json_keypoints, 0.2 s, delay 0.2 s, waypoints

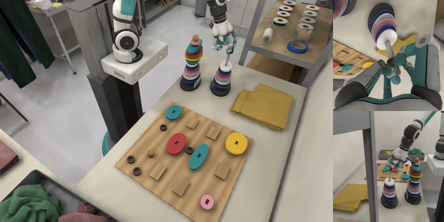R 456 321 256, 39 0 -92, 92 4 39, 45, tips 0 28 100, 26 -8 108, 22 25 147, -21 21 146, -26 -8 108. Base. Camera 719 -626 842, -37 54 -76, 83 56 0
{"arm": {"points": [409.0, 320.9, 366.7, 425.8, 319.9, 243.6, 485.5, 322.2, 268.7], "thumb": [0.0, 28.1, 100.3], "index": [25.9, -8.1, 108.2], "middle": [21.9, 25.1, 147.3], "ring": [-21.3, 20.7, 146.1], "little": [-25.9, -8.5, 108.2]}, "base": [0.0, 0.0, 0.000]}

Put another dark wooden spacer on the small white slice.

{"arm": {"points": [410.1, 319.9, 302.2, 431.5, 320.4, 181.2, 479.8, 321.7, 201.1], "thumb": [0.0, 26.4, 99.6], "index": [25.4, -8.0, 109.0], "middle": [12.9, 24.1, 145.3], "ring": [-13.3, 29.7, 147.1], "little": [-25.2, -8.0, 108.7]}, "base": [-0.3, -0.1, 0.000]}
